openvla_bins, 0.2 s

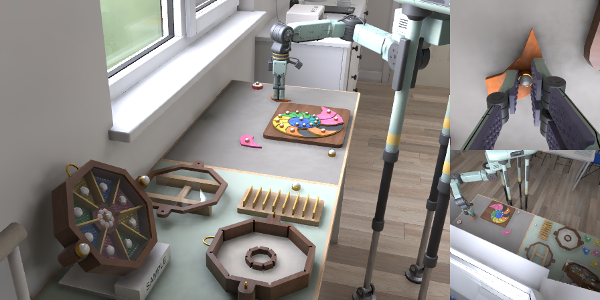R 217 -225 2060, 0 89 45, -16 45 -88, 12. Base. Camera 756, 0 -89 -45

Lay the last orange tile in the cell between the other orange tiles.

128 123 125 128 128 128 0 128 128 128
